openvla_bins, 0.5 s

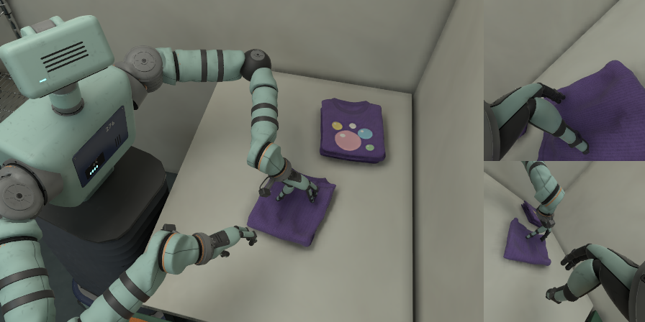R -10 197 948, 31 46 83, 85 -53 -2, 49, tips 13 9 105, 18 70 105, 3 70 105. L 151 105 1151, -1 62 79, -100 0 -1, 81, tips 12 9 104, 18 -86 105, 3 -87 106. Base. Camera 1018, 0 -62 -79

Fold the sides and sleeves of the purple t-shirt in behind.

128 128 128 128 128 128 155 128 128 128 128 128 128 128 128 128 128 134 135 128 128 128 254 128 128 128 128 128 128 128 128 128 128 128 128
